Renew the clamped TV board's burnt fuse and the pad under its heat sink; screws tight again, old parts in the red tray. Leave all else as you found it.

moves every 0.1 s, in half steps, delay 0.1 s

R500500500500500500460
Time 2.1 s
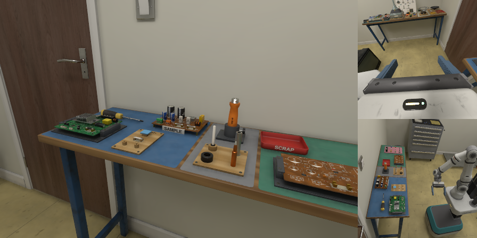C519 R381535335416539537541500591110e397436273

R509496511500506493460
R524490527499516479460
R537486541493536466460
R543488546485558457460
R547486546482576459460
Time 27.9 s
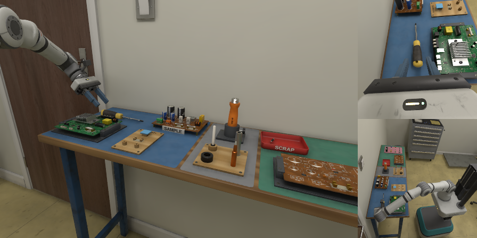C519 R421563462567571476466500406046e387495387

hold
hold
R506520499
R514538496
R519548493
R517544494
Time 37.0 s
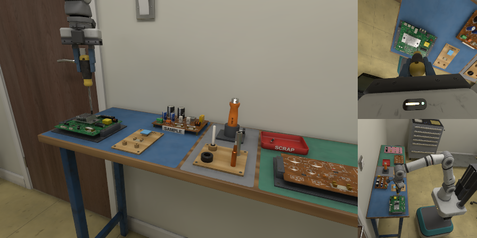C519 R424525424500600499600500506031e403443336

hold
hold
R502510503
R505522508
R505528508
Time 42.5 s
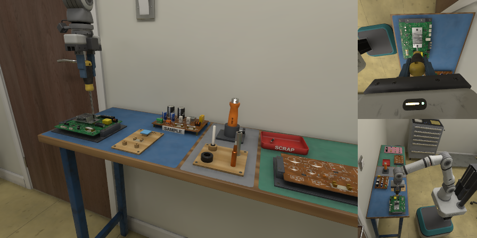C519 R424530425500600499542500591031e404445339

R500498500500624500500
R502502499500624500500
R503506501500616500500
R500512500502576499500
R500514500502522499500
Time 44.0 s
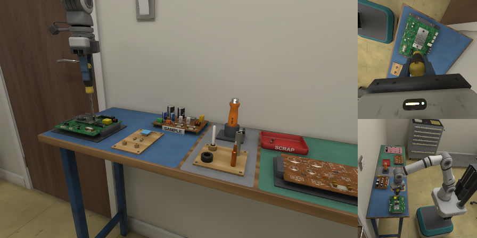C519 R424532425500600500480500598031e404445339

R500504500499374498500
R500504500499374498500
R502504499501374497500
R502504499500374500500
R502504499500374500500
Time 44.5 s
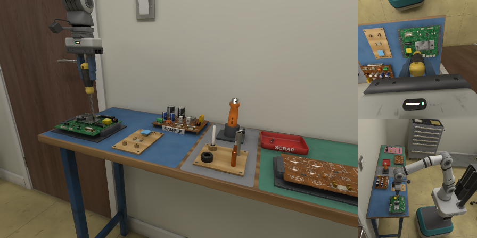C519 R424532425500600501404500528031e404445339

R501504502499374498500
R500504500501374497500
R501504502502374499500
R503504501500374500500
R501504502500374500500
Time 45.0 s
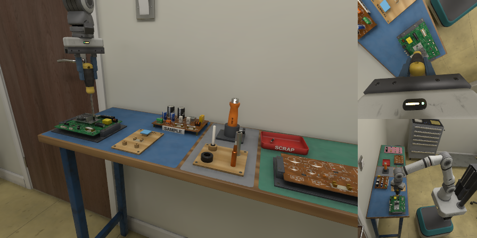C519 R425532425500600500431500427031e404445339

R501504502502374499500
R500504500502382499500
R501504502500422500500
R500504500500466500500
R500504500
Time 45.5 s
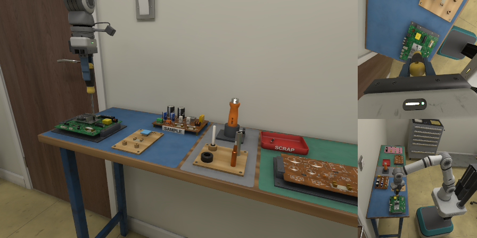C519 R425532425499600500512500401031e404445339

hold
hold
R500494500
R500484500500506500500
R500484500500548500500
R500492500500594500500
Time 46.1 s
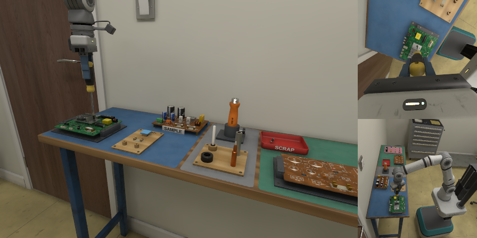C519 R425530425499600500509500400031e404445339

R500498500500618500500
R499500498500622500500
R499498498500624500500
R499500498500624500500
R500500500501624502500
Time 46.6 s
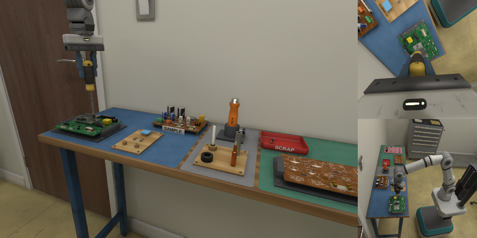C519 R425529425500600500419500442031e404444338

R499500498501624502500
R500498500500624500500
R498498501500624500500
R498500501500624500500
R499500498501624502500
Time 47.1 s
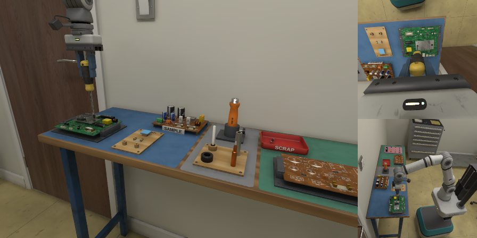C519 R424529425501600500411500546031e403444338

R500500500501624502500
R498498501501624502500
R498498501500622500500
R500498500500622500500
R501500502500624500500
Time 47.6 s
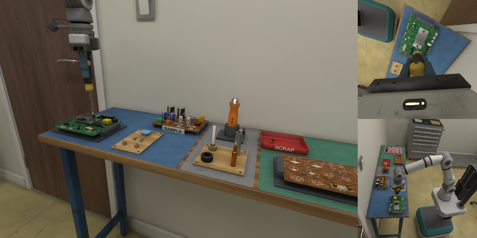C519 R424529425501600500499500600031e403444338

R501500502501624502500
R500500500501624502500
R502498499500624500500
R502500499500624500500
R500506500500616500500
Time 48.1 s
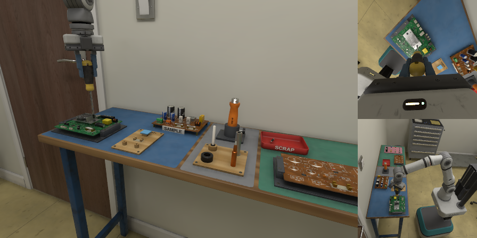C519 R425529425500600500589500546031e404445339

R500512500500576500500
R500514500500522500500
R500510500500456500500
R499504498500408500500
R499504498500382500500
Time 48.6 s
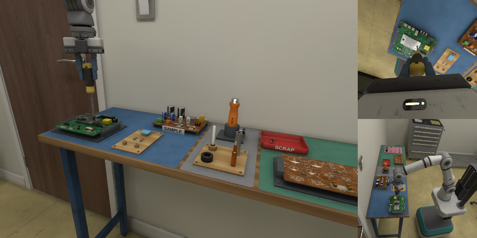C519 R424532425500600500597500525031e404445339

R500504500499376498500
R499504498499374498500
R499504498499374498500
R499504498499374498500
R500504500499374498500
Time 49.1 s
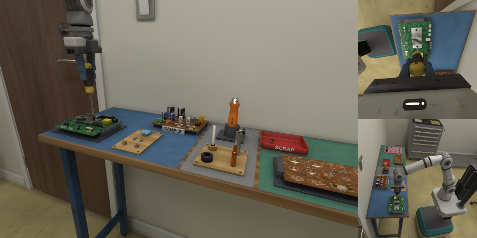C519 R424532425501600500524500597031e404445339

R502504499499374498500
R502504499500374500500
R502504499500374500500
R502504499499374498500
R502504499499372498500
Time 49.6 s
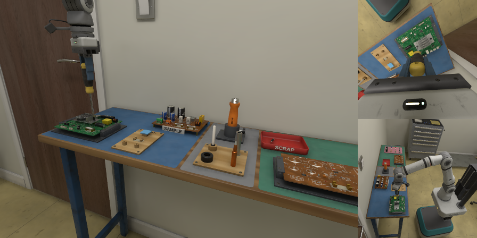C519 R424531425500600501425500566031e404445339

R502504499499372498500
R502504499499374498500
R502504499499374498500
R503504501500374500500
R503504501500374500500
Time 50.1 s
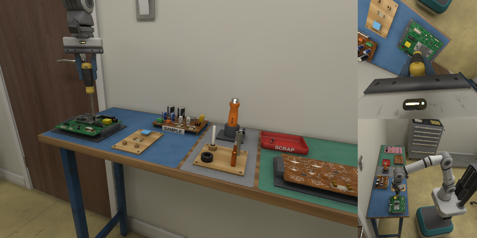C519 R424531425500600500407500463031e404445339

R501504502502374499500
R500504500502374499500
R500504500502374499500
R501504502500382500500
R501504502500422500500
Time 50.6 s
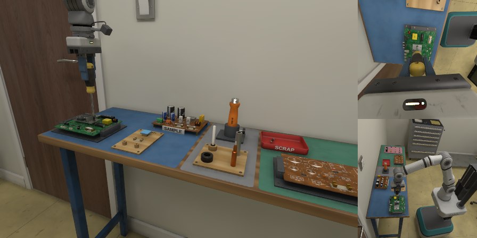C519 R425531425499600500490500400031e404445339

hold
R500504500
hold
R500502500
R500494500
R500484500500506500500
R499484498500546500500
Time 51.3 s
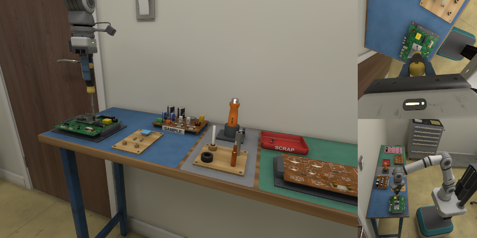C519 R425531425499600500513500401031e404445339

R499492498500592500500
R499498498500618500500
R500498500500624500500
R499498498500624500500
R499500498500624500500
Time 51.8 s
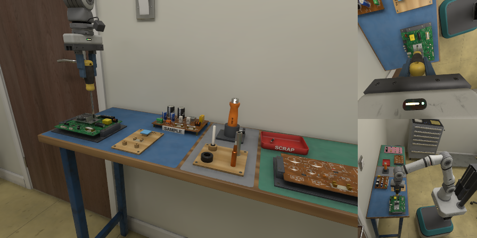C519 R425529425500600500442500419031e404444338

R499500498500624500500
R498500501501624502500
R498500501501624502500
R498500501500624500500
R500498500498624501500
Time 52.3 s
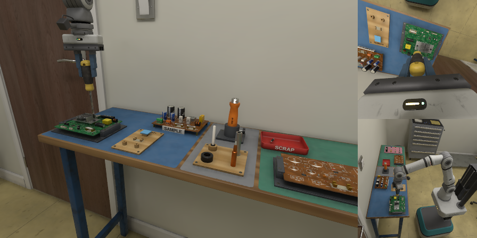C519 R424529425500600501401500514031e403444338

R500498500501624502500
R500498500501624502500
R498500501500622500500
R498500501500622500500
R500500500500624500500
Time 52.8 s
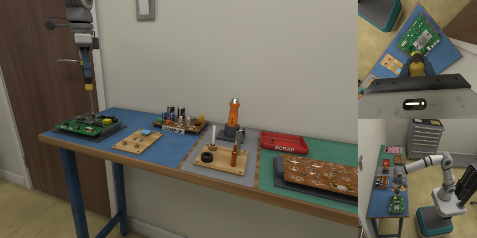C519 R424529425500600500467500594031e403444338

R500498500500624500500
R501498502500624500500
R501500502500624500500
R502500499501624502500
R502502499501624502500
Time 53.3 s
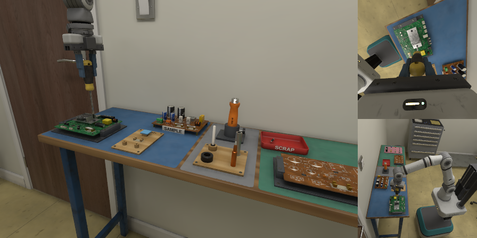C519 R424529425501600499569500573031e404445339

R502504499500616500500
R500510500500576500500
R500514500500522500500
R500512500500458500500
R497506499500408500500
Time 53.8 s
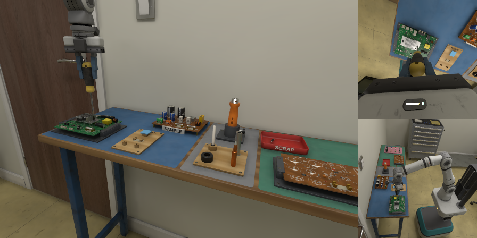C519 R425531425500600500600500505031e404445339

R497504499499380498500
R497504499499374498500
R500504500500374500500
R502504499500374500500
R500504500500374500500
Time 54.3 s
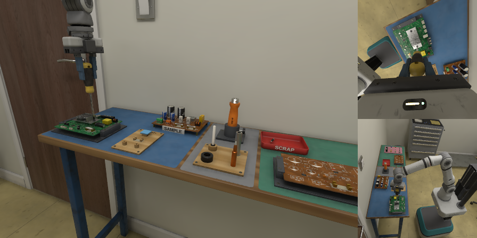C519 R424531425501600500554500584031e404445339

R499504498499374498500
R499504498499374498500
R501504497500374500500
R502504499500374500500
R502504499499374498500
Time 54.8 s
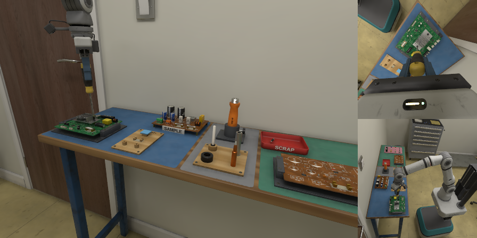C519 R424531425501600501450500586031e404444339

R500504500499374498500
R502504499499374498500
R502504499499374498500
R502504499499374498500
R503504501499374498500
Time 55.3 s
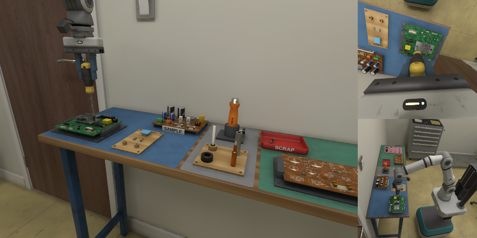C519 R424531425500600501400500495031e404444338

R503504501500374500500
R501504502500374500500
R500504500501374497500
R500504500501374497500
R501504502500382500500
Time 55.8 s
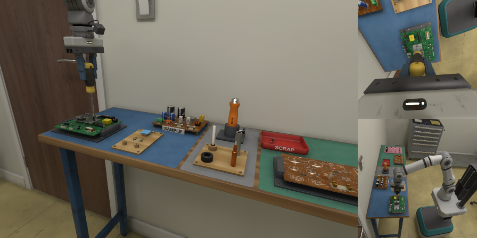C519 R425531425500600500459500409031e404445339

R501504502500422500500
hold
hold
R500504500500498500500
hold
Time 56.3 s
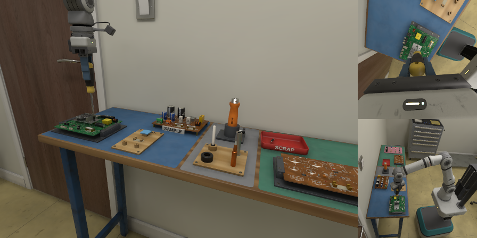C519 R425531425500600500513500401031e404445339

R500502500
R500494500
R500484500500508500500
R500484500500548500500
R502492499500592500500
R500498500500618500500
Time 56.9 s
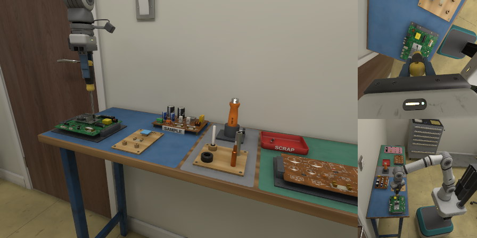C519 R425529425500600500501500400031e404444338

R499498498500624500500
R498498497501624502500
R499500498501624502500
R500500500500624500500
R498500501498624501500
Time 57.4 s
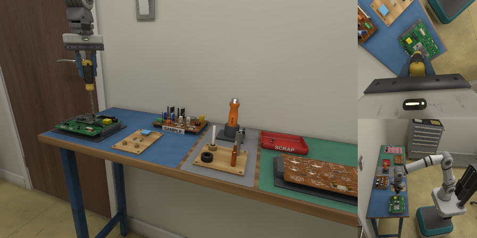C519 R425529425500600501413500451031e404444338

R498500501500624500500
R500500500501624502500
R497498499501622502500
R498498501500624500500
R498498501500624500500
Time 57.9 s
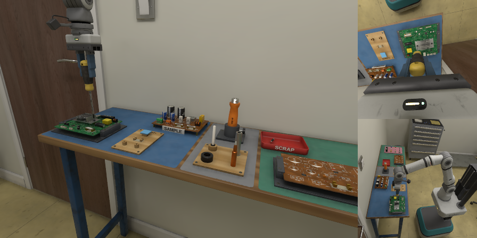C519 R424529425500600501416500555031e403444338

R500500500500624500500
R500500500501624502500
R501500502501624502500
R501500502500624500500
R500498500500624500500
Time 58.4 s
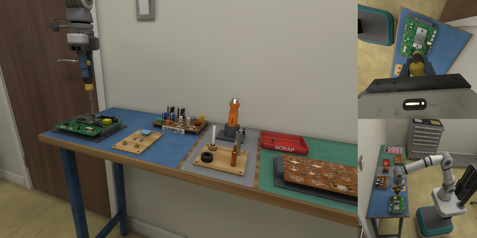C519 R424529425500600500511500599031e403444338

R500498500500624500500
R500498500500624500500
R502502499500624500500
R502506499500616500500
R502512499500574500500
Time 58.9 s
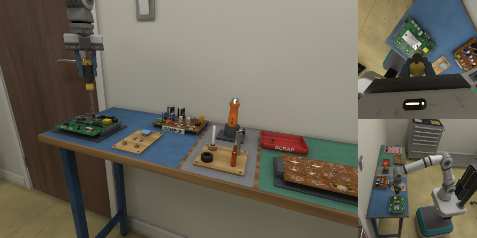C519 R424529425500600499593500536031e404445339

R500514500500522500500
R498510501500458500500
R499504498500408500500
R499504498500380500500
R499504498500374500500
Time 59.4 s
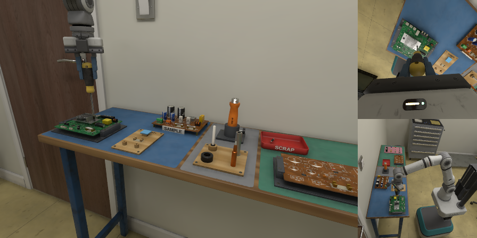C519 R424531425500600500594500534031e404445339

R497504499499374498500
R498504501499374498500
R500504500498374501500
R502504499498374501500
R501504497500374500500
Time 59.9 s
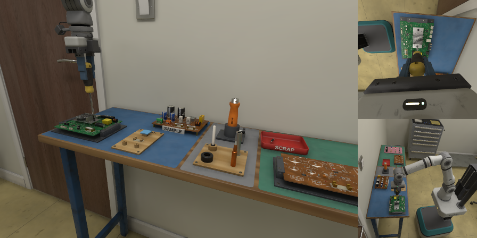C519 R424531425501600500513500599031e404445339

R499504498499374498500
R499504498499374498500
R502504499499374498500
R502504499500374500500
R502504499500374500500
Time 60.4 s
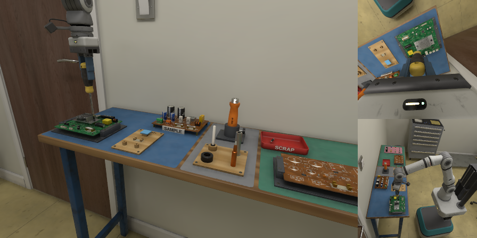C519 R424531425501600501418500557031e403444338

R502504499499374498500
R502504499499376498500
R502504499499376498500
R503504501499374498500
R501504502499374498500
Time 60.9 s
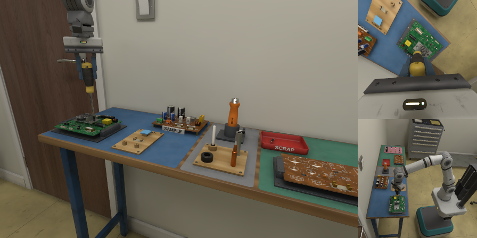C519 R424531425500600501412500453031e404444338

R501504502499374498500
R501504502500374500500
R502504499500382500500
R500504500500422500500
R500504500
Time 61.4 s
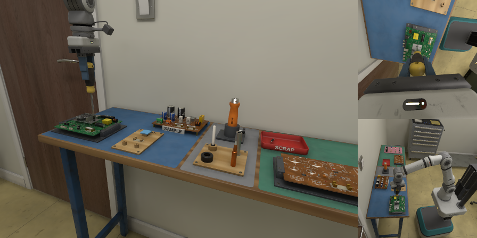C519 R425531425499600500500500400031e404445339

hold
R500504500500498500500
hold
R500502500
R500494500
